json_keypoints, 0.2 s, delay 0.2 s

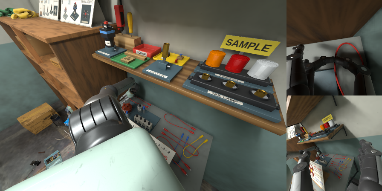R 408 -220 555, 51 86 -7, 80 -50 -34, 126, tips 0 -75 145, 23 74 147, 0 74 147, -23 74 147. L 326 823 40, -16 48 -86, 98 21 -7, 0, tips 0 10 130, 23 -84 143, 0 -5 133, -23 -79 145. Base. Head 61 43. Camera 93 74 791, 35 64 -68, 88 -48 0
{"right": {"points": [346.7, -323.5, 564.0, 349.3, -183.9, 580.2, 465.8, -256.8, 530.5], "thumb": [0.0, -75.3, 145.1], "index": [23.0, 73.6, 146.7], "middle": [0.0, 73.6, 146.7], "ring": [-23.0, 73.6, 146.7]}, "left": {"points": [346.2, 765.6, 143.1, 336.2, 825.0, 38.9, 316.7, 820.9, 40.3], "thumb": [0.0, 10.1, 130.3], "index": [23.0, -83.5, 142.9], "middle": [0.0, -4.6, 132.7], "ring": [-23.0, -78.5, 144.9]}, "base": [0.0, 0.0, 0.000], "head": [1.067, 0.752]}

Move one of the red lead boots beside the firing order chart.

{"right": {"points": [346.6, -323.5, 563.8, 349.2, -184.0, 580.1, 465.7, -256.8, 530.4]}, "left": {"points": [346.2, 765.7, 143.0, 395.0, 837.8, 34.7, 257.9, 808.4, 44.5], "thumb": [0.0, 74.2, 145.0], "index": [23.0, -74.0, 146.6], "middle": [0.0, -67.1, 148.0], "ring": [-23.0, -74.5, 145.9]}, "head": [1.065, 0.751]}
